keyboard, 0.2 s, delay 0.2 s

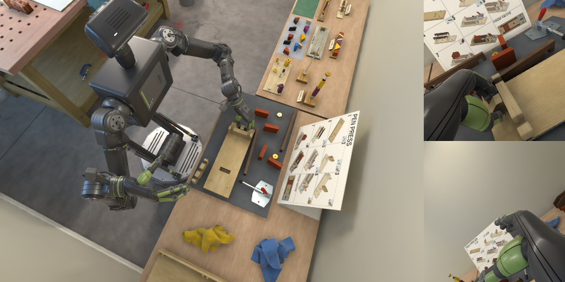R -122 607 169, 77 9 63, 63 -5 -77, 96, tips 15 -12 123, 21 106 124, 4 106 125, -13 107 122, -28 104 102. L 134 969 489, -7 97 -24, -88 5 46, 12, tips 17 -31 124, 24 -59 125, 6 -57 124, -10 -43 56, -22 -42 51. Base. Camera 1030, -2 92 40, 100 2 0

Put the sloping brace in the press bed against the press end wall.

L> f5 x12 little 0 0 -1
